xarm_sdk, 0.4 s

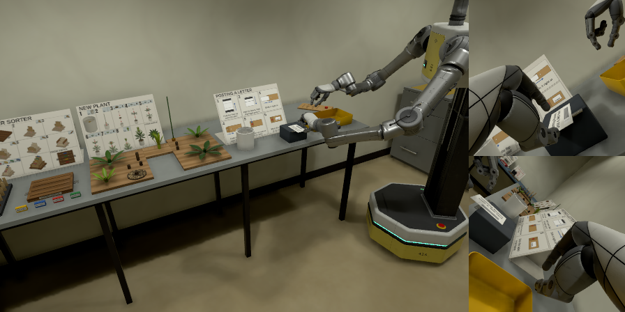R 692 -41 906, 50 0 -87, 77 47 44, 8, tips 16 33 134, 17 67 135, 7 47 80, -11 43 71. L 741 233 867, 40 -53 -74, -45 59 -67, 17, tips 15 -27 134, 16 -74 135, 7 -47 80, -11 -43 70. Base. Camera 711 1820 1530, 23 -85 -47, -97 -24 -5
right.set_servo_cartesian([692.4, -40.9, 906.0, 153.2, 13.6, 114.5])
right.set_gripper_position(65)
right.move_thumb(15.7, 33.1, 134.3)
right.move_index(16.5, 67.1, 135.2)
right.move_middle(6.9, 47.3, 80.2)
right.move_ring(-10.8, 43.1, 71.4)
left.set_servo_cartesian([741.4, 232.9, 866.9, -138.0, -0.1, -142.7])
left.set_gripper_position(141)
left.move_thumb(14.8, -27.2, 133.7)
left.move_index(16.4, -74.2, 135.0)
left.move_middle(6.7, -47.2, 80.1)
left.move_ring(-10.8, -43.2, 70.4)
base.move(0.0, 0.0, 0.0)

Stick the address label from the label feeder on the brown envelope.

right.set_servo_cartesian([692.5, -40.7, 905.8, 153.2, 13.6, 114.6])
right.set_gripper_position(66)
right.move_thumb(15.4, 33.1, 134.1)
right.move_index(16.2, 67.7, 135.3)
right.move_middle(6.8, 47.0, 80.4)
right.move_ring(-10.8, 43.2, 71.7)
left.set_servo_cartesian([741.7, 233.1, 853.7, -138.1, -0.1, -142.7])
left.set_gripper_position(166)
left.move_thumb(14.2, -25.0, 134.0)
left.move_index(15.9, -76.3, 135.2)
left.move_middle(6.6, -47.3, 80.4)
left.move_ring(-10.8, -43.2, 71.2)
base.move(0.0, 0.1, 0.0)
